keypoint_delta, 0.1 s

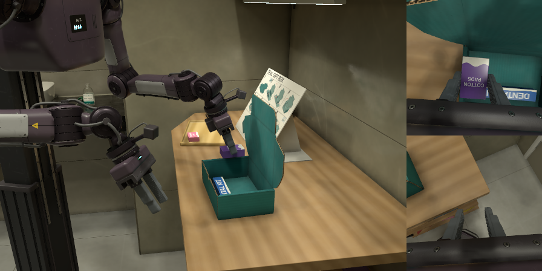R -112 418 725, 50 86 -13, -22 -1 -97, 36. L 74 435 1082, 32 94 7, 18 1 -98, 44. Base. Camera 556, -1 34 94, 100 3 0

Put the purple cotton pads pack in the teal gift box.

R500500500 L514507477499499501502500492 B500500500
